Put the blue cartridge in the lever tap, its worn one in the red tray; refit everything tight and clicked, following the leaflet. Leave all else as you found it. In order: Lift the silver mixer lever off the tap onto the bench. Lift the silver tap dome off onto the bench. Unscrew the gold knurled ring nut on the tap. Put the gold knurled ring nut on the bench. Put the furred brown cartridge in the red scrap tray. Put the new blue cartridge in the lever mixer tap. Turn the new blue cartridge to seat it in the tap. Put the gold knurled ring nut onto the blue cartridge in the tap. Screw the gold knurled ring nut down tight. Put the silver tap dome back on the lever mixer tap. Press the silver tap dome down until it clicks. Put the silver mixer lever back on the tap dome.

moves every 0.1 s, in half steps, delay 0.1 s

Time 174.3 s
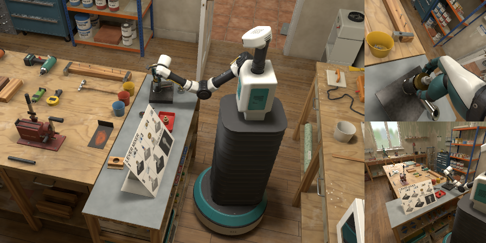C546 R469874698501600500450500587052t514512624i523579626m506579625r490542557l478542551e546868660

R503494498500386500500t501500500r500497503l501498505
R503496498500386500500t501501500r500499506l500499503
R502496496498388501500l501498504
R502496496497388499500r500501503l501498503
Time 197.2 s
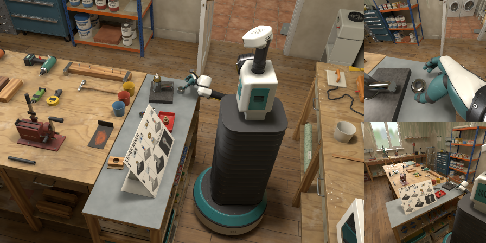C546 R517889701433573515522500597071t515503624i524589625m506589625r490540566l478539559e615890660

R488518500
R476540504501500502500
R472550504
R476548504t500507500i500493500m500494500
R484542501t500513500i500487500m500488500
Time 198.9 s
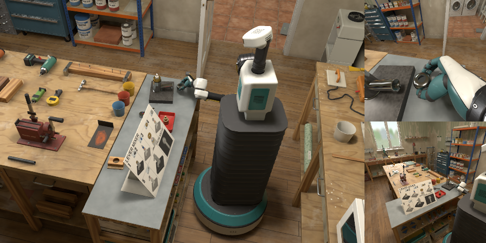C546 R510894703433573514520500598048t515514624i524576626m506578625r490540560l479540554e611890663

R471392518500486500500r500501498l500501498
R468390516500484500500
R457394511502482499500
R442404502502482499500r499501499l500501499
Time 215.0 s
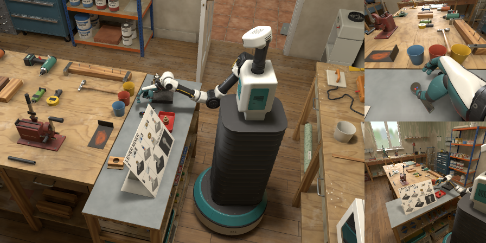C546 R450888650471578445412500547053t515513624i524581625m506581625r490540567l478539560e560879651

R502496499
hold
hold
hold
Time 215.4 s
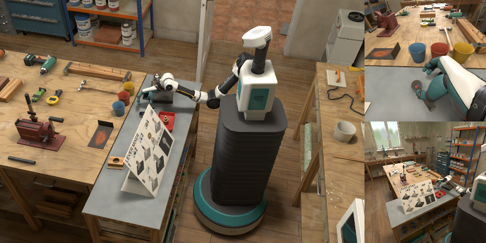C546 R450889650472578444411500545053t515513624i524581625m506581625r490540567l478539560e561879651

hold
R502498499
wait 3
R497516485500508500500
R493538471500514500500
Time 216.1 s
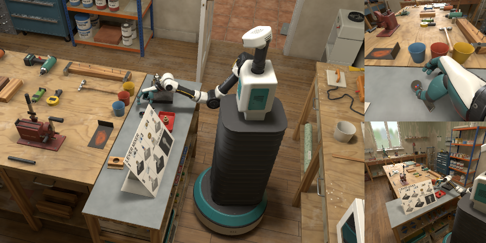C546 R450890650472578444411500545053t515513624i524581625m506581625r490540567l478539560e561879651

R492550465500516500500
R493544471503512501500t500506500i500494500m500495500
R497540481503508501500t500512500i500488500m500489500
R498534489t500512500i500488500m500489500
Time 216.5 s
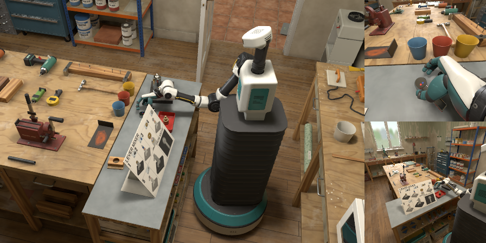C546 R448899644467578447415500553051t515514624i524580626m506580625r490540567l478539560e562880644

R500520496t500510500i500489500m500489500
Rt500497500i500499500m500496500
Rt500508498i499495498m500498499r500500499l501500499
R502504496499500498500t501519495i498490497m500495497r500500497l501500497
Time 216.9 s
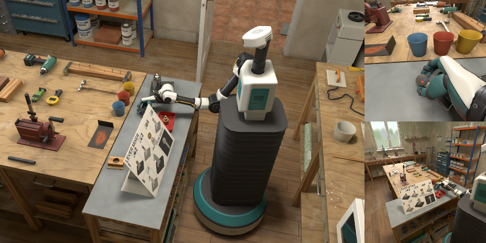C546 R447903644466578448416499555035t516520625i524571626m506569626r490540567l478539560e563880643

Rt502527492i498486496m500491496
R503500498r500500497l501500497
R503488498t502526493i498486497m500490497r500500497
R503466498r500500497l500500498
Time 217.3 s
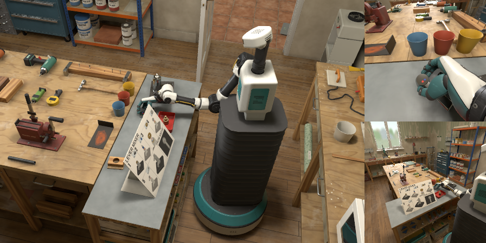C546 R447903643466578448416500555032t515522624i524570625m506569624r490540563l479539557e563880643

R504442507500502500500t502522494i499487497m500492497r500500497l500500498
R510426520500506500500t502519495i499488497m499492497r500500497l500500498
R517420534500512500500r500501497l500501498
R523414547500516500500t503522494i498487497m500491497l500501498
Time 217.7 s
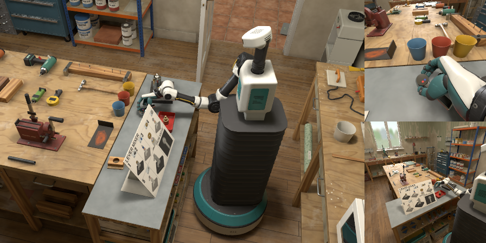C546 R448895645465578449417500556033t515522624i524570626m506569625r490540560l479539554e562880643

R526410555502518499500t503524493i498486496m500490497r500501498l500501498
R527408556502518499500t503525493i498485496r500501498
R525410557502520499500l500501499
R527412561502520499500r499501499
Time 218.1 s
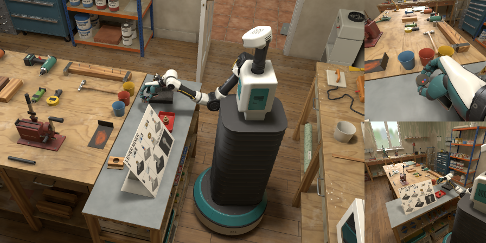C546 R453878656459579453425500566032t515522624i524570625m506569625r490541557l478541552e560879647

R531418566500520500500
R533426574500520500500
R537444583502520499500
R540464588502520499500
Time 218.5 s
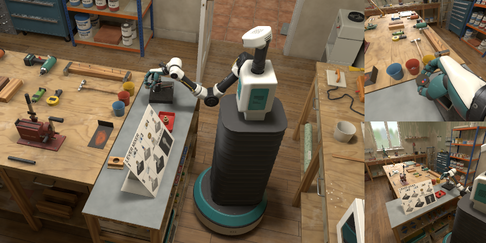C546 R459862670453579460435500576032t515522624i524570625m506569625r490542556l478541551e557877656

R542482590502520499500
R542494590502520499500
R537500579502516499500
R527502561500512500500
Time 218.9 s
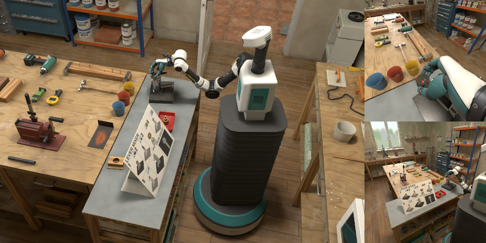C546 R466857689448579468447500585032t515522624i524570625m506569625r490542556l478541551e562877674

R517500537500508500500t504525492r500501500
R509496513
hold
hold
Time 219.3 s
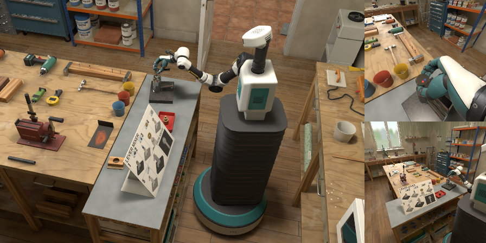C546 R470858698447579471452500588032t515522624i524570625m506569625r490542556l478541551e567875685

hold
R502508499
R503518498500498500500
R503524498
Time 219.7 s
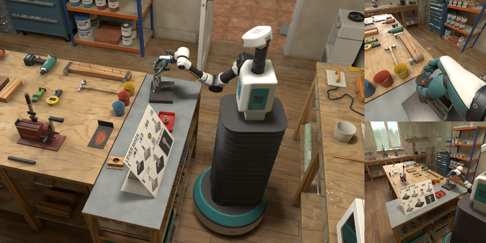C546 R470859698447579471452500588032t515522624i524570626m506569625r490543556l478541551e568876685

R502522496
R502514496
hold
hold
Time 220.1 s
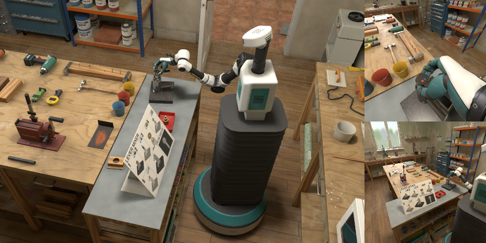C546 R471863698447579471451500587032t517523624i524571626m506569625r490543556l478541551e571877685

hold
hold
R501508497t503533488i498480494m500485494
R501520497t504535487i498479493m500484493
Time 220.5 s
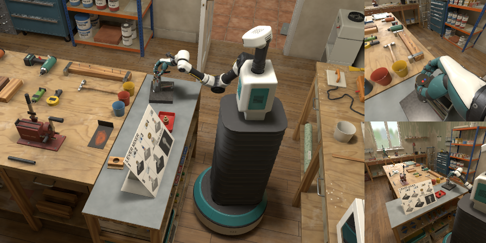C546 R471864698447580471451500587032t516523624i524571626m506569625r490543556l478541551e571877685

R501528497t504536487
R501530497
R500534496
R500534496
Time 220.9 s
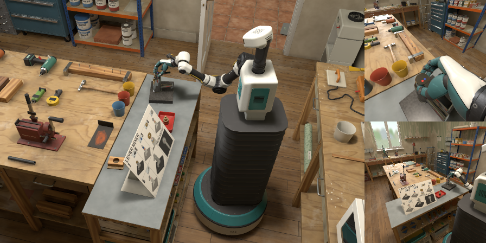C546 R471866698445578471451498587031t518523624i526570625m507568623r490543556l478541551e573878685

R498524497
R498510497
R498498497
R498490497
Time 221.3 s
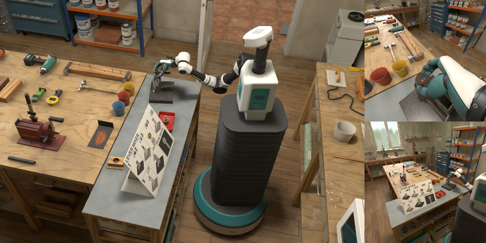C546 R471866698445579471451498587031t518523624i526570625m507568623r490543556l478541551e573878685

R500490496
hold
hold
hold
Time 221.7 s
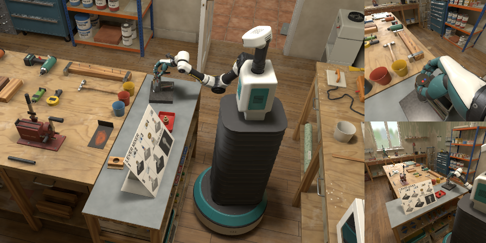C546 R471865698447580471451500587031t516523624i525569625m507568623r490543556l478541551e572878685

R501490497
hold
Rt505537486i496481495
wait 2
R501494497t503519495i499490498m500492498
Rt501500500i501500500m500499500
R502496496t501498500i501502500m500502500
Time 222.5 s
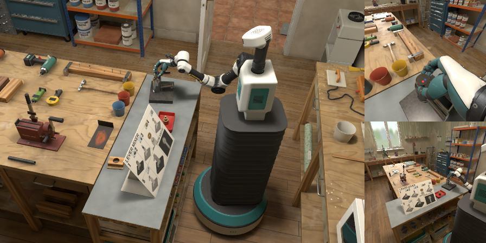C546 R470865698447580471451500587032t515522624i524570625m506569624r490543556l478541551e572878684

Rt501497500i500504500m500504500
Rt501490499i500510499m500511500r500499502l500499501
R502494499t500491500m500512501r500499504l500499504
R503474501t500495500i499505500m500506501l500499503
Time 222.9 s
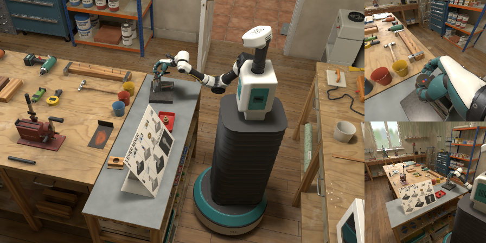C546 R470865698447579470451500587048t515515624i524578625m506577624r490542557l478541552e572878684

R507450503t500496501i499505501m500504501r500499506l501499505
R522436508t500492500i500509500m500508500l501499504
R537438517t500493500i500507500r500499504l501499504
R543450522m500505500r500500502
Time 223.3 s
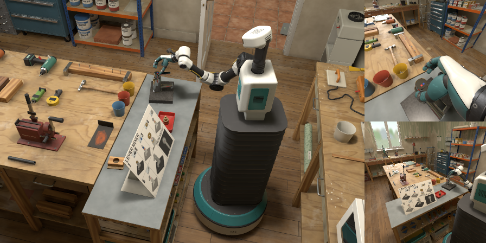C546 R473856699447579471451500587065t515507624i524587625m506587625r490541564l478539558e569875688

R540460522r500500502
R525478510r500500501
R510490501
R500496496
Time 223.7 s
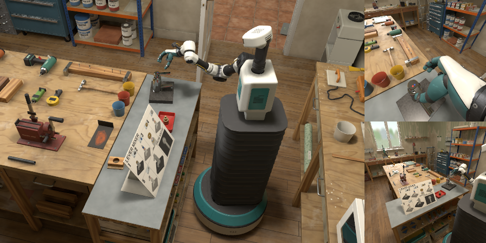C546 R480850703447579470451500587070t515504624i524589625m506589625r490540566l479539559e575868703

hold
hold
hold
hold
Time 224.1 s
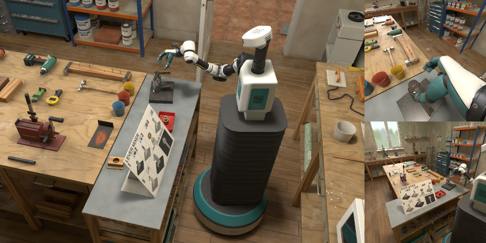C546 R479850703447579470451500587070t515504624i524589625m507590625r490540566l479539559e576868703

hold
hold
hold
hold
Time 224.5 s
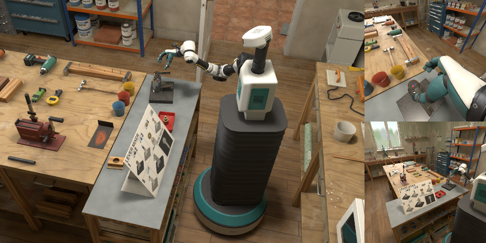C546 R479850703447579470451500587070t515504624i524589625m507590625r490540566l479539559e576868703

hold
hold
hold
hold
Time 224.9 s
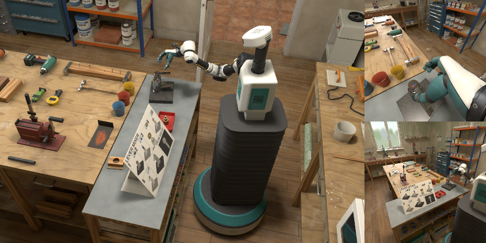C546 R479850703447579470451500587070t515504624i524589625m507590625r490540566l479539559e576868703

done
